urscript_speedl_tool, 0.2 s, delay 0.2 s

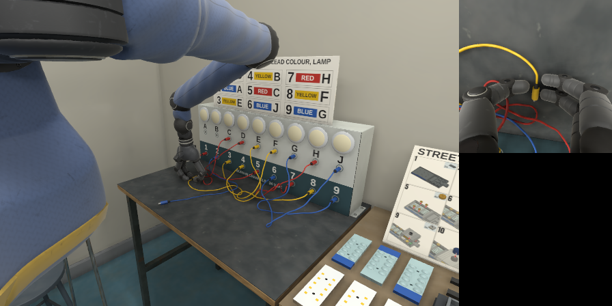R -172 507 1100, 7 99 11, -84 0 55, 19, tips 0 -22 159, 15 19 160, -15 19 160. Base. Camera 511, 0 33 94, 100 1 0

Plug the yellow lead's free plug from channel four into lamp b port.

speedl(in_tool([0.000, -0.002, 0.001, 0.00, 0.00, 0.00]), a=5)
rq_move(234)
set_thumb([0.000, 0.014, -0.011])
set_index([0.000, -0.018, -0.010])
set_middle([0.000, -0.016, -0.007])
set_base([0.000, 0.000, 0.00])
